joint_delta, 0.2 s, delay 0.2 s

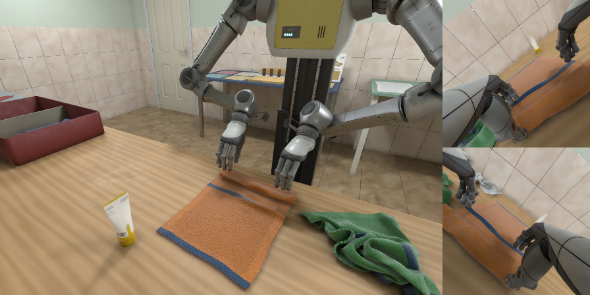R joints 16 40 -79 117 -24 -76 90, 433 -118 63, 16 1 -99, 99 3 16, 61, tips 13 14 134, 25 90 135, 6 94 135, -11 94 132. L joints 51 36 -118 115 -16 -83 124, 448 73 63, 22 -3 -98, -97 12 -22, 60, tips 12 -12 134, 24 -89 136, 6 -88 136, -11 -88 131. Torso joints 874. Base. Camera 1045 192 473, -77 -45 -45, -50 86 -1

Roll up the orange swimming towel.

R492480500483481467529506t499495500i500502500m500499500r500500500 L480487503478480475515495t500497500i500502500m501501500r500501500
